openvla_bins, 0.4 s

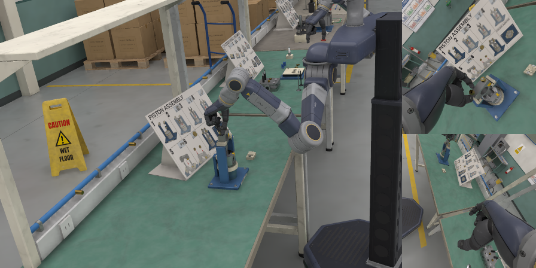R 558 -463 2227, 13 91 39, -92 26 -30, 49, tips 15 3 125, 15 90 125, 6 44 74, -10 40 66, -22 39 60. L 73 -14 1683, 13 91 39, 75 16 -63, 4, tips 7 -34 125, 24 -61 126, 7 -45 69, -10 -41 62, -22 -41 56. Base. Camera 874, -13 -91 -39

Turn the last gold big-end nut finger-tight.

128 128 128 128 128 128 130 128 128 128 128 128 128 128 128 128 128 128 128 128 128 128 128 128 128 128 128 128 0 132 120 126 126 136 126 128 128 128 128 128 128 128 128 128 128 128 128
